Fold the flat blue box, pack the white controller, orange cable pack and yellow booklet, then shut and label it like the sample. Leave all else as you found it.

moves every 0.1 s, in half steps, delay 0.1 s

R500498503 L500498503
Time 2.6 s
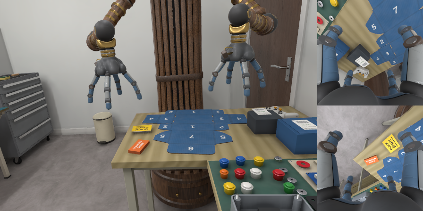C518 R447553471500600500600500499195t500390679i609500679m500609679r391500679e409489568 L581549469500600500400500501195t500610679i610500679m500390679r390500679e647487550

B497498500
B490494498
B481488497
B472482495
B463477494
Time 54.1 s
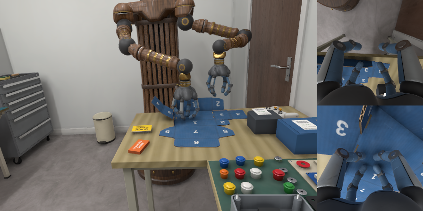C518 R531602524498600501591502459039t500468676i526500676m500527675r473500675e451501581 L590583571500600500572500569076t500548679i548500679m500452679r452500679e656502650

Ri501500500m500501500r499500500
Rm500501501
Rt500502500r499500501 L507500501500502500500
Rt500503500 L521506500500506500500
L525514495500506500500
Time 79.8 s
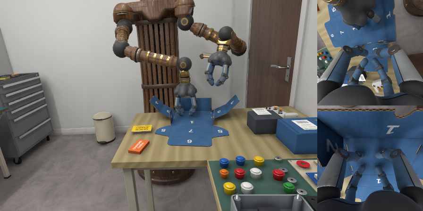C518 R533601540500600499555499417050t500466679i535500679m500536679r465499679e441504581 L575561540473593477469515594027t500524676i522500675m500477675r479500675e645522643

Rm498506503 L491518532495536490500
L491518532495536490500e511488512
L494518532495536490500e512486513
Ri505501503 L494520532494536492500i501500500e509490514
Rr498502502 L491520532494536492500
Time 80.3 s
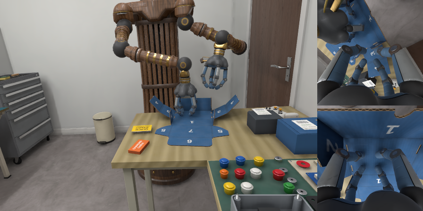C518 R533601540500600499555499417050t500466679i535499679m500535679r465499679e441504581 L573567549475595481504521598037t500529678i528500679m500472678r472500679e647520648

L491518532495536490500
L491518532495536490500
L492520533495536490500
Rt500498501m499505502 L494520532495534490500
Ri506502502r498502501 L494518532494534492500
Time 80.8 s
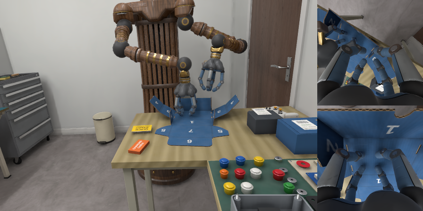C518 R533601540500600499555499417050t500466679i535499679m500535679r465499679e441504581 L571572558477596484540525588037t500529678i529500679m500472678r472500679e650518652

L492518533494536492500
L491518532494536489500e510482506
L492518530494536489500e510478504
L491520532495536490500
Rr498503501 L493528529495530493500
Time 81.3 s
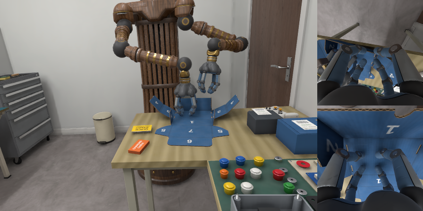C518 R533601540500600499555500417050t500466679i535500679m500536679r465500679e441504581 L569578567481597485569525568037t500529678i529500679m500472678r472500679e652514655

L494536522497524495500
Rm499504502 L495552512498514496500
L496564502498506499500
Ri505502503 L496544489494500500500
Rr499503502 L494518476490500502500
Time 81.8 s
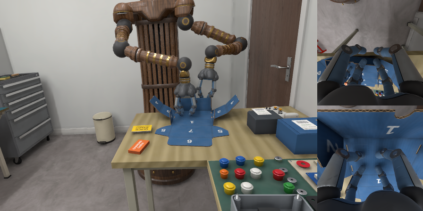C518 R533601540500600499555499417050t500466679i535500679m500536679r465500679e441504581 L568590571482597485582523552037t500529678i529500679m500472678r476503677e652516658

Rt500497502 L490506462489500504500m497498501r490495504
Rm499503502 L488500455488500505500m495497502r487494505
Rm499502502r499502501 L488504455489500506500m494496502r485494506
L489508464493502505500m497498501r486495506
R497532503t500496502m499502502 L495504488500502503500m501500500r491498504
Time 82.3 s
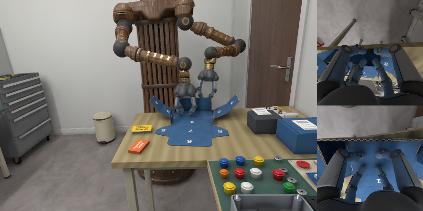C518 R533601540500600499555499417050t500466679i535500679m500536679r465500679e441504581 L567589563481594471581532549038t500529678i529500679m499471679r473499678e650520660

Rt500496501 L502492510507500501500
Ri506502502 L511472512
L520450501506500500500r497499500
Rm500502502r500504501 L529440482510500495500r501500499
L530442460514500491500r502501499
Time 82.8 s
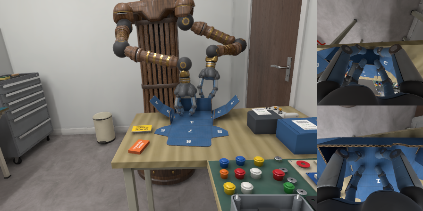C518 R534601540500600499555499417050t500465679i535500679m499535679r465499679e441504581 L569584563480594474581531550038t500529678i529500679m500471679r465497682e652516659

L527456433520500486500r505502498e488454389
L521472412526498480500r505502498e471456360
Rm500502501 L512482401527498478500r504502499e454452349
Rt500497502i506503503r500505501 L503488396527498481500e439450351
L487496396523500486500e426462363
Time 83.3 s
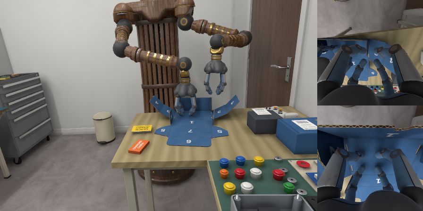C518 R534601540500600499555499417050t500465679i535499679m500535679r465499679e441504581 L577574544494600494583509555038t500529678i529500679m500471679r470500679e647503628

L470506397519500490500e415478378
Rm501501501 L462512400517500493500e406482386
Rt500496502 L459516404515500495500
L463520409514500496500
Ri507503502 L468524419512500495500
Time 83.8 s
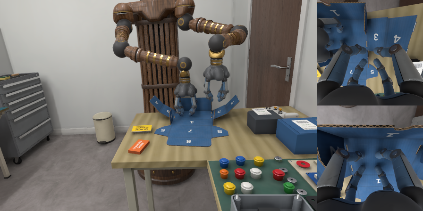C518 R533601540500600499555499416050t500466679i535500679m500536679r465500679e441504581 L570575516502599515583490554038t500529678i529500679m500471679r471500679e623496594

Rr501505500 L476532436510500495500
L483542461
L495550482500500497500e456516483
Rm501500501 L500550494e473514492
Rr499502501 L500538500
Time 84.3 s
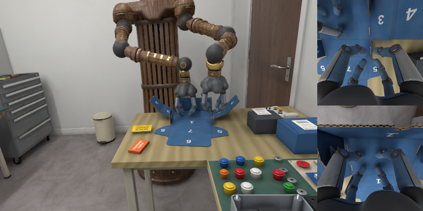C518 R534601540500600500555500417050t500466679i535500679m500535679r466502679e441504581 L564585502504597524583484553038t500529678i529500679m500471679r471500679e601497580

Ri505502503 L499520502
Rt500496502r499501501
Rm502500501r498501501
Rr498500501
L500500500t500496501i495500501m500505500r506500500
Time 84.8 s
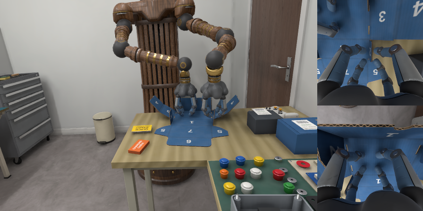C518 R534601540500600500555500417050t500465679i536501679m499535679r466502679e441504581 L564590502504597524583484553038t500529678i529500679m500471679r471500679e600499580

Rr498499501 L500502500i495500501
L497504500t500495500i494500500m500506500r506500499
Rt500496502i504502502r497498501 L497504500t500494499i493500499m500506499r507500499
Rm503500501 L497504500t500494500i493500500m500506500
L497504500i494500500m500505500r505500500
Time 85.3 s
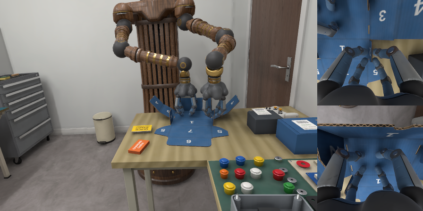C518 R534601540500600500555500417050t500465679i535500679m499535679r466502679e441504581 L564591501504597523583484553023t500521679i521500679m500478679r479500679e599500580

Rr497497501 L497504500500502500500t500495500i494500499m500505500r505500500
Ri504501502 L498504499t500495500i493500499m500506500r505500500
Rr497497501 L498506499t500494500m500506500r505500500
L497506500t500494500i495500500m500506500r506500500
Rr497498501 L497504503497500500500t500500499i500500499r501500499
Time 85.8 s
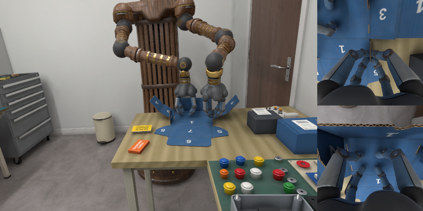C518 R534601540500600500555500417050t500465679i535500679m499535679r466500679e441504581 L564592501504597524584484552009t500514680i513500679m500486680r486500679e598500579

Ri503501502m504500501 L499500504t500497497i494501496m499506496r505499496
L502496510493500502500t500493495i489501493m499510493r509499494
L503488518486500504500t500491495i487501493m499512492r512499493
L505482525483500504500t500492496r511499494
L506482529483500504500
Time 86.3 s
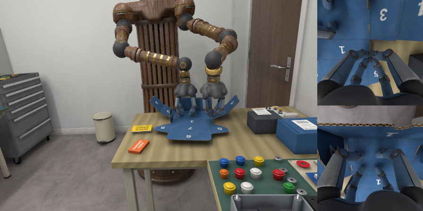C518 R534601540500600500555500417050t500465679i535500679m499535679r465500679e441504581 L564591503503599515584489553006t500513678i512499678m500488679r488501678e605501583

L506484529482500505500i489502494
L506484532482500505500
Rt500497502i502502502r497499502 L505486534483500504500e553504543
Rm504500501 L505490534483500504500
L508494533483500504500
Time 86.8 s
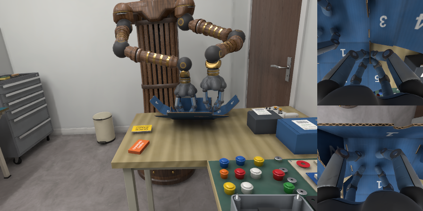C518 R534601540501600500556500417050t500465679i536500679m500535679r465500679e441504581 L565588510499600497584502554005t500512678i511499678m500488679r488501678e623503596

L508498533485500505500
Rm504500500 L507500535485500505500
Ri501502501 L508504536483500504500i489504494m500512493r509498495
L507508535483500504500
L507510535483500504500
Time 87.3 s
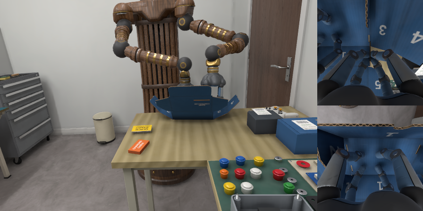C518 R534601540500600500556500417049t500465679i536500679m502534679r465500679e441504581 L567587518495598479584515552005t500512678i511499678m500488678r488501678e635508612

Ri501501501m501501500 L506514532483500504500e525520551
Rt500497501r496498501 L506516532485500502500e522524554
Rm500502500 L506520532485500502500e518530558
Rm500502501 L506522529485498505500e515532559
Rm499502501 L506522527485500505500i489505493r508497495
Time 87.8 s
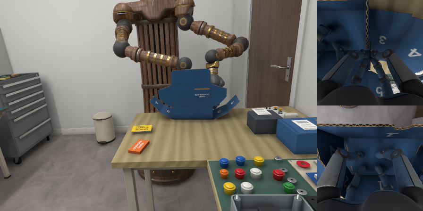C518 R534601540500600500556500417049t500465679i536501679m502534678r465500678e442504581 L569590525492593463583527549005t500512678i511499678m501488678r488501677e642515628

Rr497498502 L504524522485500502500
Ri500500501 L504520517487500502500
Rt500496502i500500502m499502502 L501512511
Rm498502502
Rr497498503
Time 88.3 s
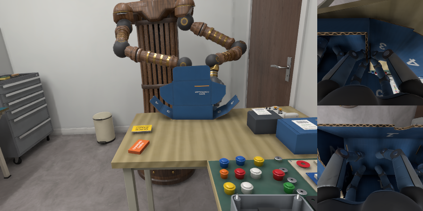C518 R534601540500600500556500417049t500465679i535500679m501534679r465500679e441504581 L569593528489587453582535545005t500512678i511498678m500487678r488500677e644521641

hold
R493528505m498503501 L500510503t500488493i481506488m500521487r517497491
R493524505t500497502m497504501r497498502 L502512501t500480486i469506477m500532476r529497480
R493518505 L500514500t500476483i464506471m499538470r534498475
R493512505i500500501 Li464506471
R493504505 Lm499537471
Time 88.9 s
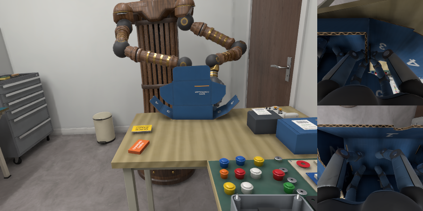C518 R534601540500600500556500417050t500465679i535501679m499535679r465500679e441504581 L569594528489587453582535545003t500510677i510498677m501488678r490500677e644521641

R493492505 Lr532497475
R495468503m501499500e495480493
R499432502t500501499i500499499m501498499r501501499e489460488
R495408503500502500500t500502498m501498499r502502498e483454486
R485400508500506500500t500502498i500500499e472454486
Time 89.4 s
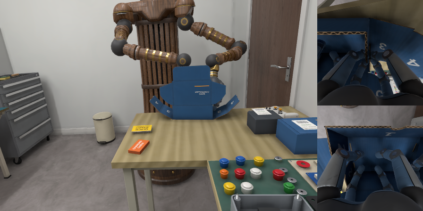C518 R533594541500600499556499417054t500463680i535500680m499536679r463498680e438500579 L569594528489588453582535545002t500510677i510498677m501488678r490500677e644521641

R467406516500514500500e457458489
R444420528502526501500t500501500r501500500e435468496
R427434537503532500500e419478501
R419444541503536500500e411484507
R412454540501538498500e409490513
